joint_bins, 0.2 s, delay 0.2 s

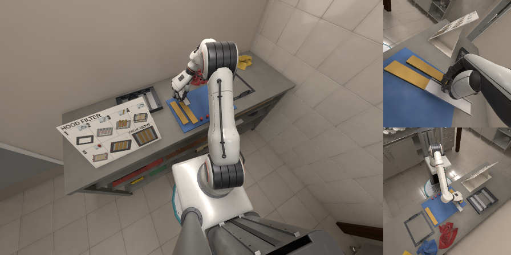R joints 11 44 81 -119 -86 77, 643 3 939, 2 0 -100, -17 99 -1, 0, tips 21 58 176, 34 75 177, 9 75 177, -14 61 80, -31 60 72. Torso joints 591. Base. Camera 6 136 1640, 47 -15 -87, -31 -95 0

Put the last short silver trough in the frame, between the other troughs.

114 133 118 131 135 137 0 128 128 128 128 128 128 128 128 128 128 128 128 128 128 128 128 128 128 128
